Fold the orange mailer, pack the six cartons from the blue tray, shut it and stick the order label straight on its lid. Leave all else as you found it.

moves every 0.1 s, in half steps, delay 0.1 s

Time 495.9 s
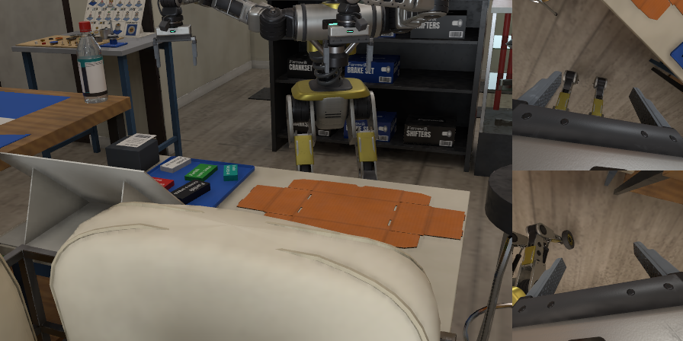C522 R430594720500600500400500497110e454543788 L563590655500600500400500497110e629547681

hold
R502502498
R505508493500500498500
R509518484501502496500e488512490
R517528473501504494500e478526479
R528538461501504492500e470536469
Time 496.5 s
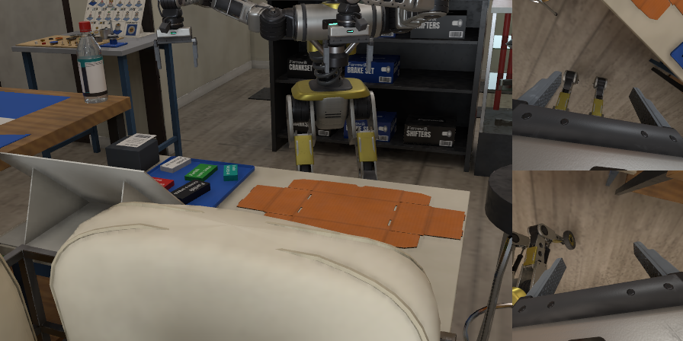C522 R431596718501600500400501498110e452544787 L563590655500600500400500497110e629547681

R538544449503504491500e467538461
R548548441503504491500e465542449
R561550432503504491500e465546437
R570548427503504491500e465550431
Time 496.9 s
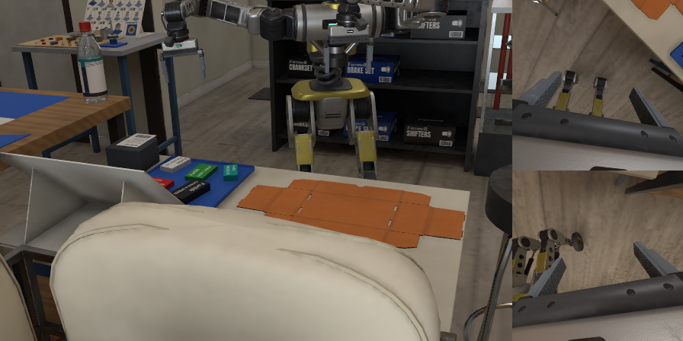C522 R440606708508600502400508501110e445552778 L563590655500600500400500497110e629547681

R580544425503504493500e470548420
R586538424504502497500e476542409
R593532427e483538403
R595522430500500502500
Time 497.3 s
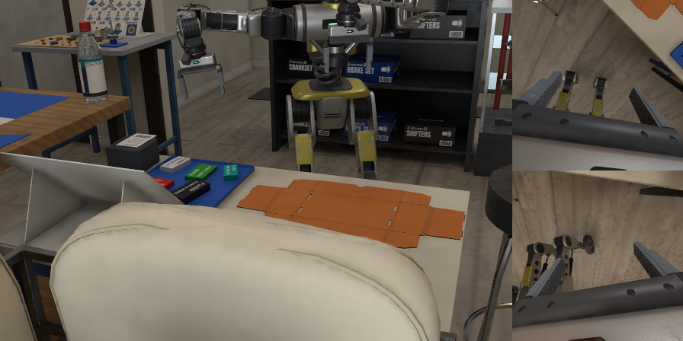C522 R457615691512599504401512504110e439563760 L563590655500600500400500497110e629547681

R595516439501500504500
R592510447499500506500
R587506454497500509500e513506412 Le500498500
R579502462495500509500e516498420
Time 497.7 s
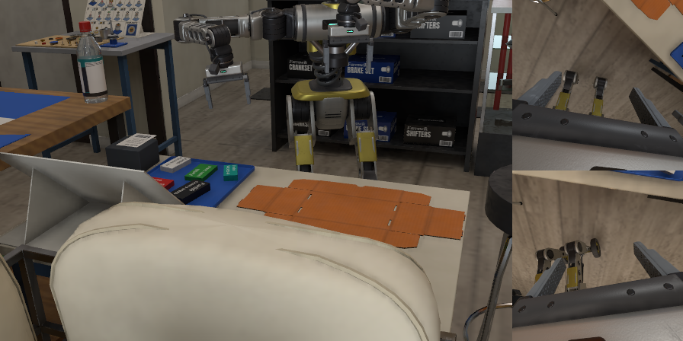C522 R477619678509599505400509504110e439569739 L563590655500600500400500497110e629547681

R568498470494500509500e518496432
R557500480495500507500e517498444
R544496484495498505500e514496455
R530498489496498503500e511496470
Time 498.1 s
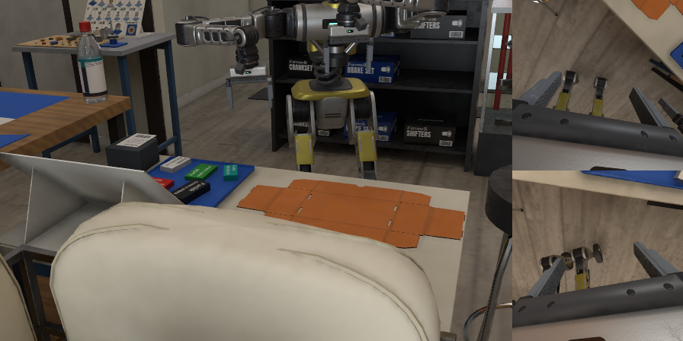C522 R493619671502600502400502504110e443568723 L563590655500600500400500497110e629547681

R517498493498500502500e507496483
Re503498493
R502500500
hold
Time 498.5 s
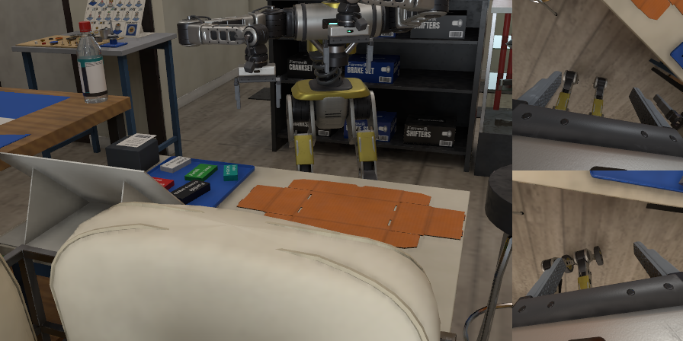C522 R497619669500600500400500504110e445567719 L563590655500600500400500497110e629547681

hold
hold
B506500509
B518500525
B531501542
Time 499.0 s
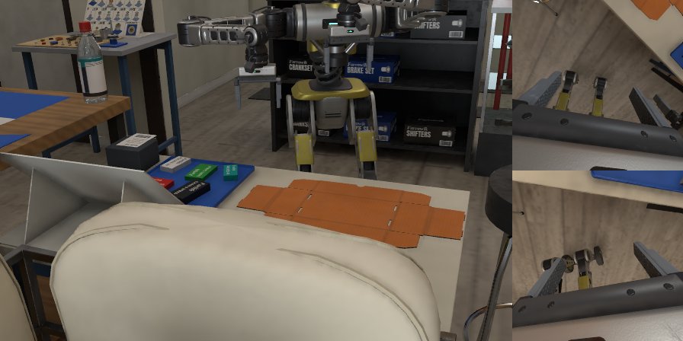C522 R498619669500600500400500503110e445567717 L564590655500600500400500496110e630547681

L503504495 B540502555
R502500498 B544503562
R502500500 L502500500 B544503562
B539502555
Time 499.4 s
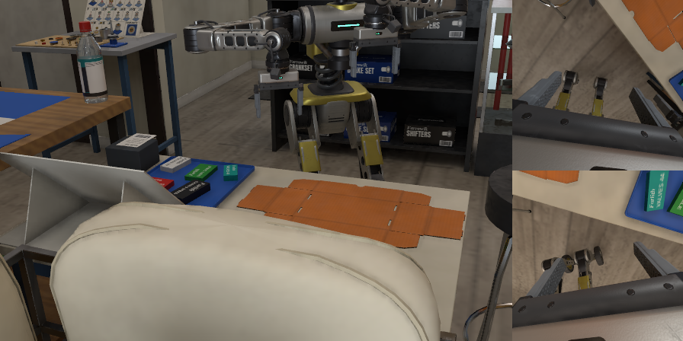C522 R515619643500600500401500487110e455567683 L583590639500600500402500481110e644547676

B530501542
B518500525
B507500507
R496498503 L496498503 B505500491
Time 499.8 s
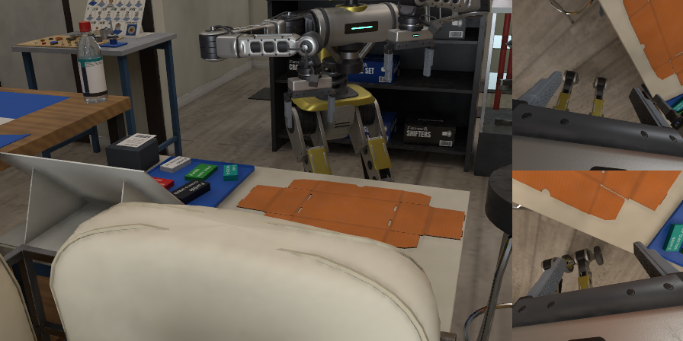C522 R533619623500600500403500474110e468567655 L600591628500600500405500468110e656547673

B512500477
R498502498 B523500465
L499502496 B531499454
B538498445
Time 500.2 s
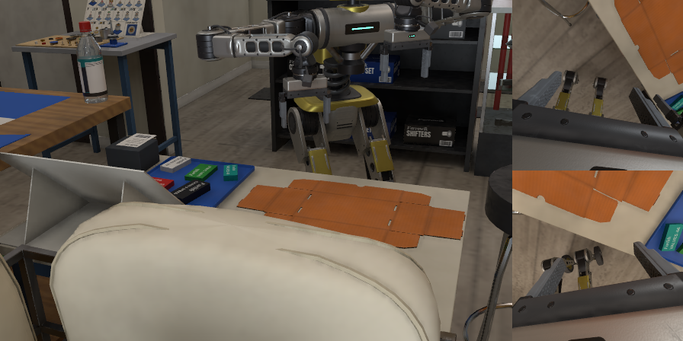C522 R528619621500600500402500480110e465567656 L595590622500600500403500474110e654547663

R498500500 B543497436
L498500498 B546497430
B548497426
L498500500 B549497425
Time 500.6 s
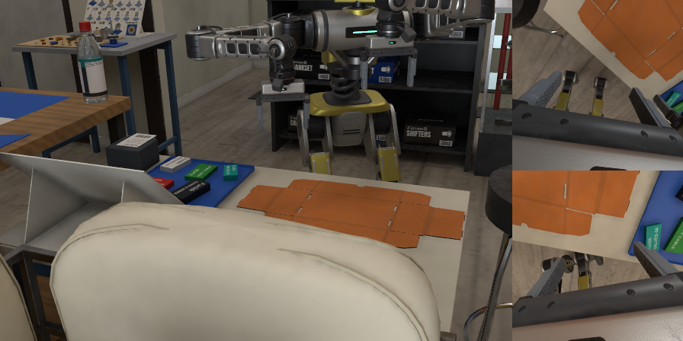C522 R511619614500600500400500499110e456567661 L578590602500600500400500493110e643547631

B549497425
B547497428
B544497433
B539497441
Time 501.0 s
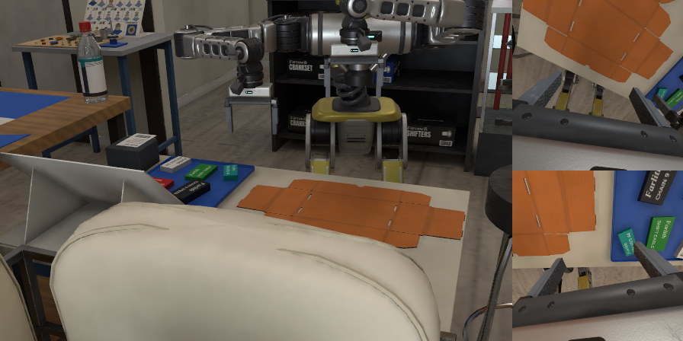C522 R490619610500600500402500522110e448567668 L552590584500600500401500515110e622547597

B533498450
B526499460
B519500471
L502500500 B510500484
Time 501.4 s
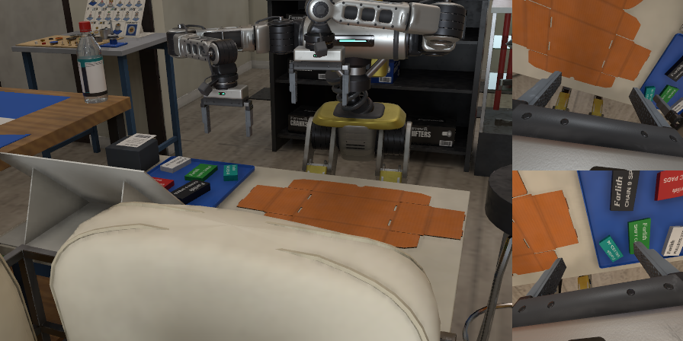C522 R475619610500600500407500537110e442567674 L532590574500600500405500531110e603547577

R502500500 L504500499
R502498500
hold
hold
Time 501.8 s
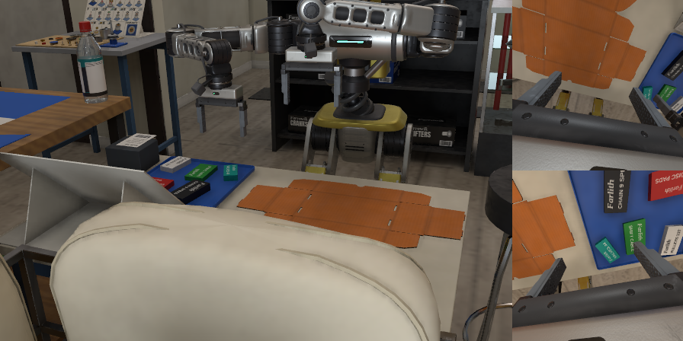C522 R473619610500600500408500539110e441567675 L529590573500600500406500533110e600547574

hold
hold
R507512484500500500460 L514518487500500500460
R514524467500498500460 L532540472500500500460
R525540447500498500460 L549562457500502500460
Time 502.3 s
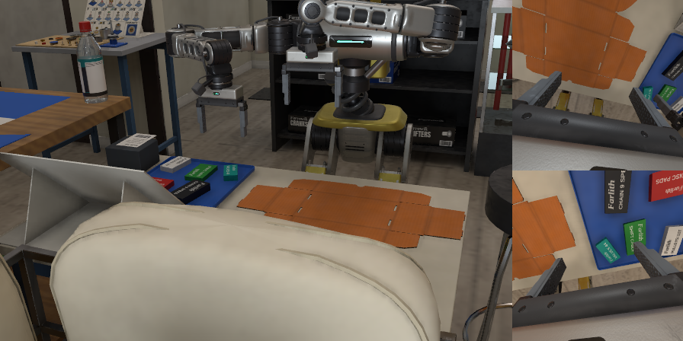C522 R473620609500600500408500539110e442568674 L530592572500600500406500533101e602548573

R531550434500498500500 L560576449500502500460
R534554427 L565584444500502500460
R532552429498498500460 L569586441500502500468
R525542445498498500460 L569586441500502500500
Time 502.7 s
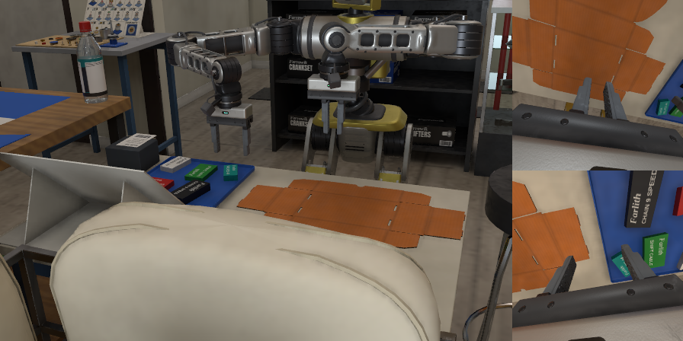C522 R480630596500600501407500538070e444571658 L542607562500600500406500534021e614557569

R518528462498498500460 L569586441500502500500
R509514480498500500470 L567584441
R503504493500500500500 L563578444500502500500
L551562456
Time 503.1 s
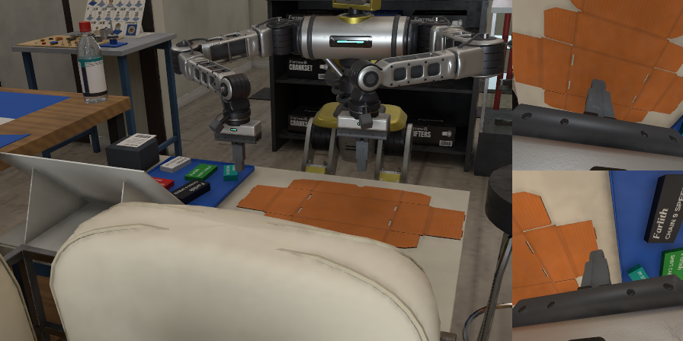C522 R484636587500600500407500537000e448575649 L557626549500600500407500536000e627566568

L535544469
L517524483
hold
L500500500
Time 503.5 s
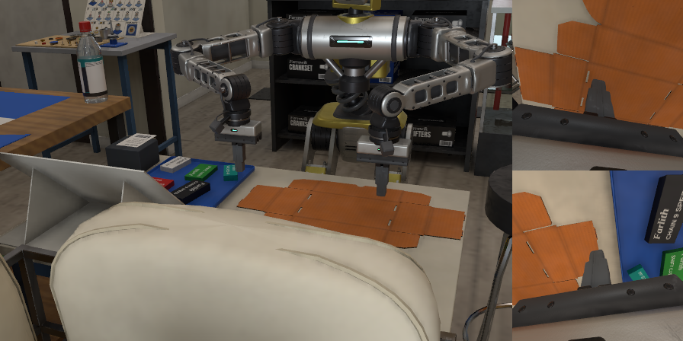C522 R484637587500600500407500537000e448575649 L566637542500600500407500537000e632571569

hold
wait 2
R507512481 L518512485
R515528457 L539528467500502500500
R524546431500502500500 L562546448
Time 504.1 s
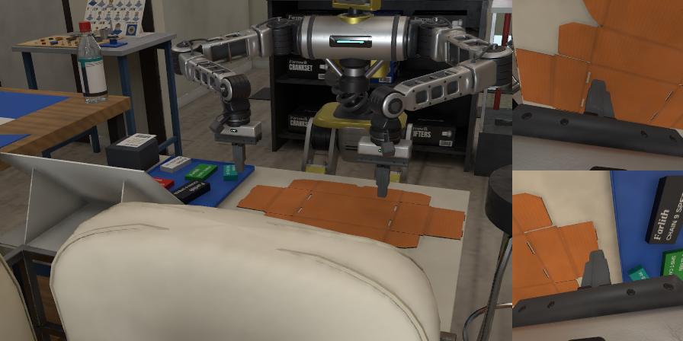C522 R484637585500600500407500537000e449575648 L567637541500600500407500537000e633572569

R530558416e552524424 L574554438
R532562417e558526427 L576560436500502500500
R528560428498502500500e558530437 L567560441
R518554452e544528460 L540556464
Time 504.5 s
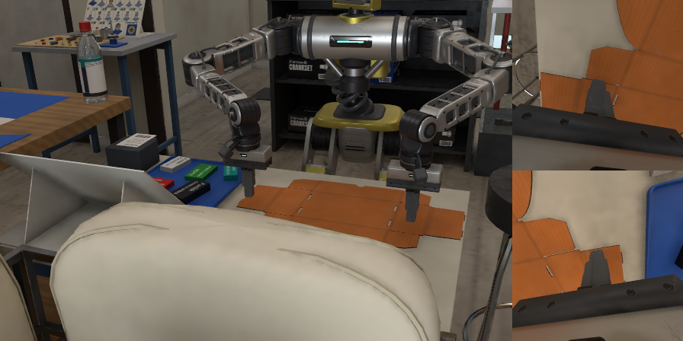C522 R490649569500600501407500538000e459581632 L582649528500600501407499538000e638577570

R510546478e525522481 L518546485
R505526493 L503526495
R502508498
L498504500
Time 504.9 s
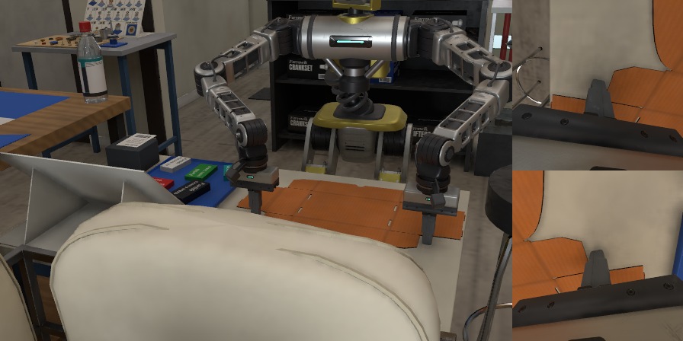C522 R493658563500600500408500539000e466585627 L588658523500600501408500538000e637581571

hold
hold
R506502497 L494502503
R509502494 L489502504
R513500494 L485502507
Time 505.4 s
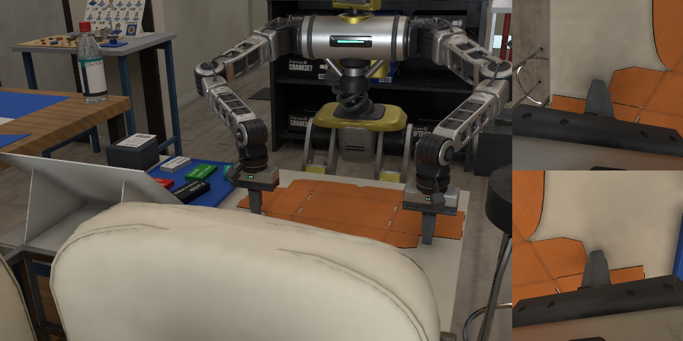C522 R493658563500600500408500539000e466585627 L588658523500600500408500538000e637581571

R513498496 L485498507500500500500
R508488497503500504500 L489488506499500496500
R506476497504500509500 L491476504496500491500
R509466496504500511500 L489468504494502489500
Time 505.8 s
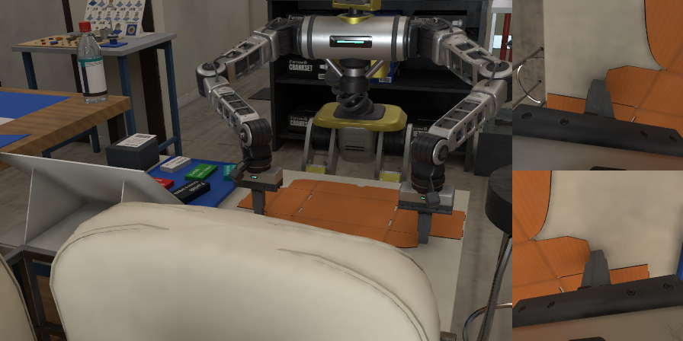C522 R495657562498600501408498539000e468585625 L586657524502600500407502538000e636581571

R513464496504500513500 L485464505494502487500
R519462493506500513500 L479462508494500487500
R519466493506498511500 L479464508496500489500
R500490500497498496500 L498490500503500504500
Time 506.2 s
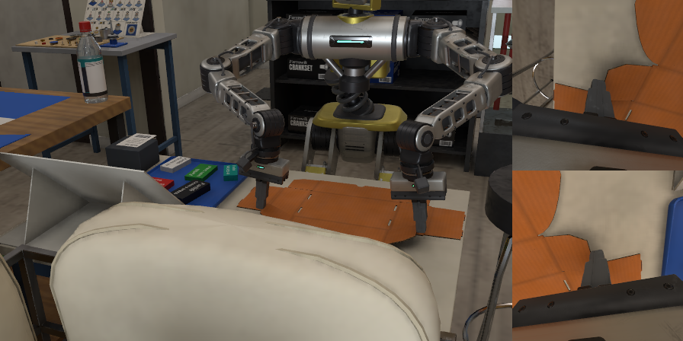C522 R497650561487599505409486539000e471581621 L584650525513599494408514538000e633576569

R479522508490500479500 L521522492508500521500
R479546508490500477500 L521546492510500523500
R494550503493500483500 L508550497507500517500
R508518497496500491500 L492516503504500509500
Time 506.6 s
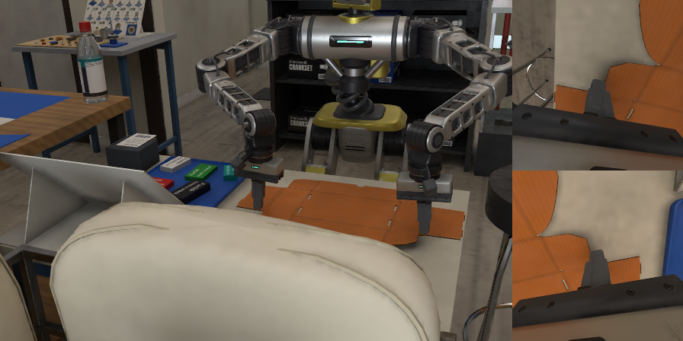C522 R495653562496600501408496538000e467583625 L586653524504600498408505538000e636578570

R515474493e501484494 L483472507501500504500
R528448489497500496500e504472489 L472448511501500504500e497472492
R540450485496500491500 L460450517504500509500
R546466482492500479500 L455466520509500519500
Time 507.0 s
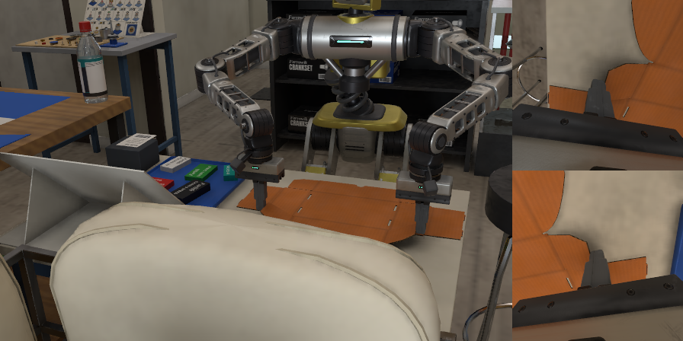C522 R497650561500600499408501539000e467582625 L583650525500600500408500538000e637577570

R547486481489498472500 L451488521513500528500
R553502478486500468500 L445504522514500534500
R559508475486500468500 L441508525514500532500
R566520472490500475500 L436520530510500525500
